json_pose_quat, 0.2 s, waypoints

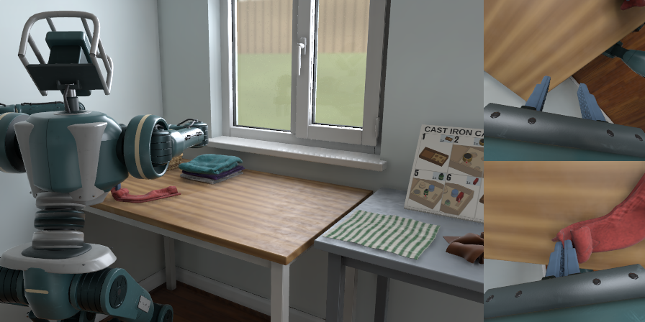R 389 72 806, 3 14 -99, -19 -97 -14, 3. L 426 242 883, -2 5 -100, -98 -22 1, 47. Base. Camera -1077 -688 1291, 95 18 -24, 18 -98 -1
{"right": {"position": [0.389, 0.072, 0.806], "rotation": [0.071, -0.993, 0.095, -0.010], "gripper": 0.003}, "left": {"position": [0.426, 0.242, 0.883], "rotation": [0.011, -0.780, 0.625, 0.023], "gripper": 0.047}, "base": [0.000, 0.000, 0.000]}

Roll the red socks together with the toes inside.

{"right": {"position": [0.387, 0.063, 0.815], "rotation": [0.121, -0.988, 0.095, -0.013], "gripper": 0.004}, "left": {"position": [0.425, 0.237, 0.881], "rotation": [-0.019, -0.823, 0.567, 0.007]}}
